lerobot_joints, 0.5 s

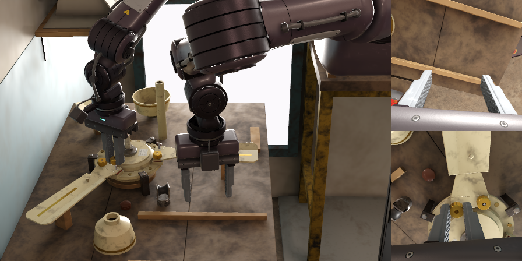R joints 90 -1 -128 58 -56 19 -85, 561 -24 95, 0 1 -100, 87 -50 -1, 18. L joints 101 43 -126 125 -61 -10 -93, 346 170 142, 0 -1 -100, -98 -18 0, 67. Torso joints 832. Base. Camera 290 1168 861, 6 -86 -50, -100 -6 -3
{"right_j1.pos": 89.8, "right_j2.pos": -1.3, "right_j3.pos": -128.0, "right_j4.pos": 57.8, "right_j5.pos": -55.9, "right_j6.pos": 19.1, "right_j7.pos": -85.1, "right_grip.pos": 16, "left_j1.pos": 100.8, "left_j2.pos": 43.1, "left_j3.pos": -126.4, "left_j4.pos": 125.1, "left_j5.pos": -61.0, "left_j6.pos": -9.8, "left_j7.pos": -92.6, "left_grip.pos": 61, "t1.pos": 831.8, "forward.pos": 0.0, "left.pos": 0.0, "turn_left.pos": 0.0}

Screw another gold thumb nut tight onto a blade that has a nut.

{"right_j1.pos": 89.6, "right_j2.pos": -1.6, "right_j3.pos": -128.3, "right_j4.pos": 57.7, "right_j5.pos": -56.0, "right_j6.pos": 18.7, "right_j7.pos": -85.0, "right_grip.pos": 7, "left_j1.pos": 100.8, "left_j2.pos": 43.1, "left_j3.pos": -126.4, "left_j4.pos": 125.1, "left_j5.pos": -61.0, "left_j6.pos": -9.8, "left_j7.pos": -92.6, "left_grip.pos": 61, "t1.pos": 831.8, "forward.pos": -0.2, "left.pos": 0.0, "turn_left.pos": 0.0}
